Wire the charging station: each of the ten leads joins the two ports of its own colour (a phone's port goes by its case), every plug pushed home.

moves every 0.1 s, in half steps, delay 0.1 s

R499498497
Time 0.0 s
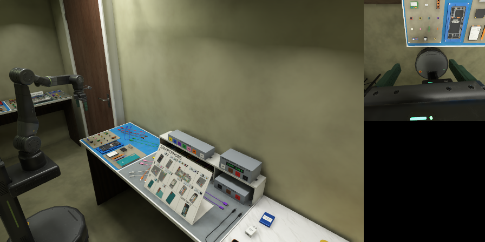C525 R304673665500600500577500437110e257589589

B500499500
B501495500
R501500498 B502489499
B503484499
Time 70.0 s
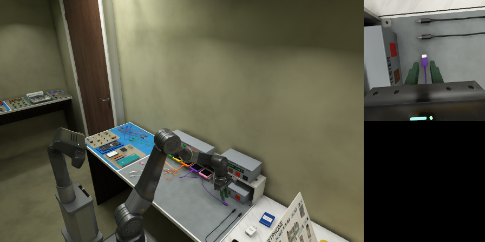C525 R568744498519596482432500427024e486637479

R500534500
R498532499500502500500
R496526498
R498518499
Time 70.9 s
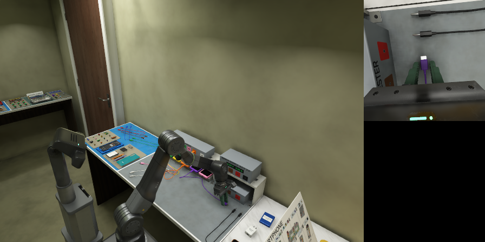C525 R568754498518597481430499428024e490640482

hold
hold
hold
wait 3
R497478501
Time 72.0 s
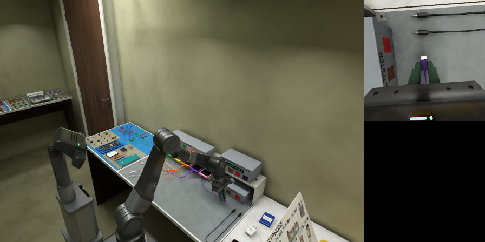C525 R561744498520597483436500423015e481634478

R390458497498470499500
R383462499498468499500
R387464500499470502500
R394466499499472502500
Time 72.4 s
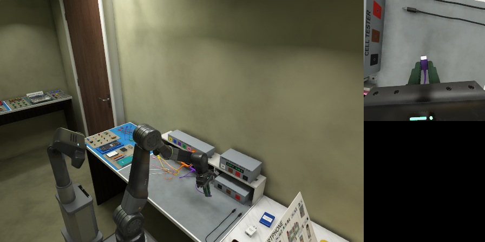C525 R539736498524596487453500412015e464626470

R401472504500472500500
R410476527500472500500
R419480553499470502500
R420480572499470502500
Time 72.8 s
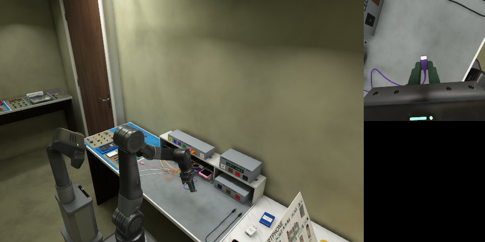C525 R518730502527596492473500404015e447621458

R418480581502468501500
R417478584502466501500
R417478584502466501500
R415478583500468500500
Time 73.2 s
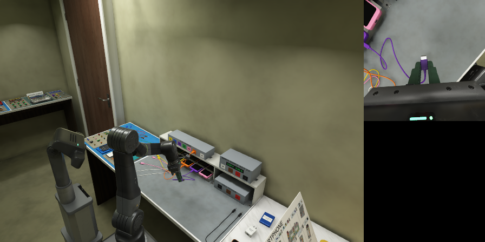C525 R500726519528596499498500400015e442621454

R416478586500468500500
R423478591501466503500
R433478598501464503500
R455478607502462501500
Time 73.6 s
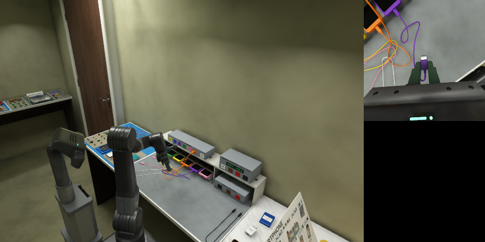C525 R482721538528596506524500403015e440621457

R480478615502462501500
R505480617502464501500
R523482616501466498500
R532482614501468498500
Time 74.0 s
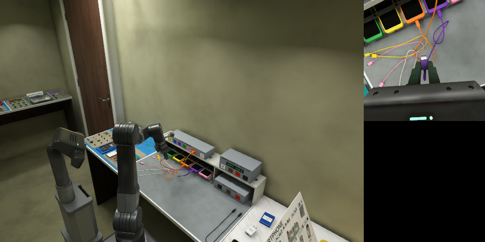C525 R479716563525596514550500413015e441623471

R534484610503468499500
R534486599503472499500
R533490586502478501500
R534500569502484501500
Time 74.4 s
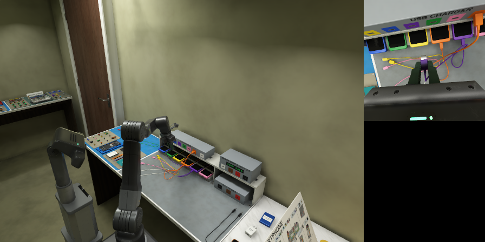C525 R486713587521596519568500426015e445629490

R534508549503492499500
R526508531
R518504519
R510500507500500500500
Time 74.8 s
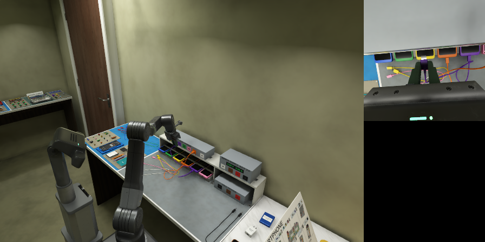C525 R493715597520596521572500430015e449635500

hold
hold
R499498497
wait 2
R502498496
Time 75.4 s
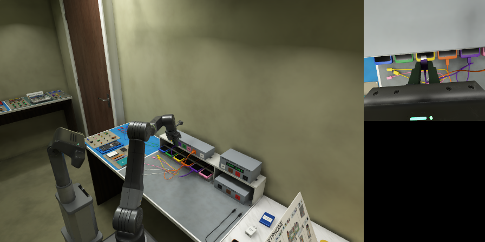C525 R494715598520596521572500430015e449636502

hold
hold
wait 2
R504498500500498500500
R508498501
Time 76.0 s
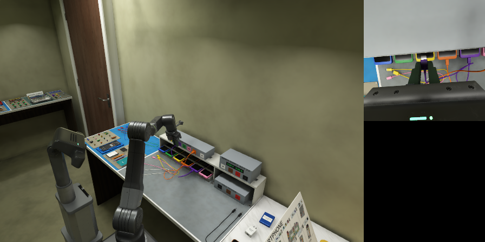C525 R494715598520596521572500430015e450636502

R507498503
R507498505
R507498505
R507498505
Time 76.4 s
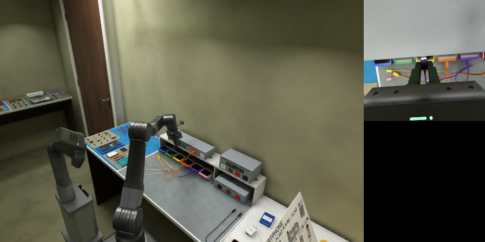C525 R495715599520596521572500431015e450637503

R509498508
R511500509
R512500512
R516500513503500497500
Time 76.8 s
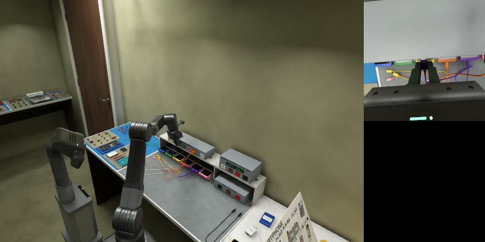C525 R496715600519596520572500431015e451638505

R517500516
R517500516
R503500499503500499500
hold
